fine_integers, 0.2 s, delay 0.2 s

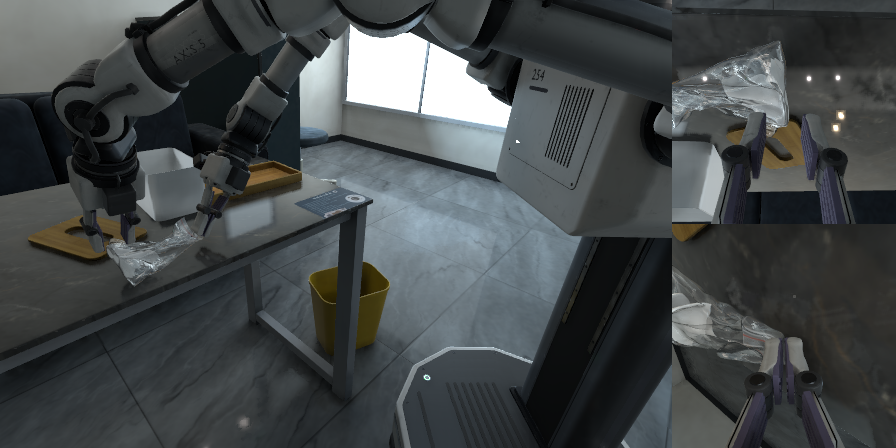R 707 -45 782, 36 49 -79, -50 -61 -61, 1. L 787 87 835, 32 -28 -91, 71 70 3, 28. Camera 479 547 1096, -3 -89 -45, -100 2 4
70664,-4537,78225,-23627,8321,-2528,146,78712,8688,83537,10556,25052,-1896,2805

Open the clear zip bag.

70716,-4535,78164,-23633,8325,-2522,0,77534,6728,83738,15440,21662,-1255,3105
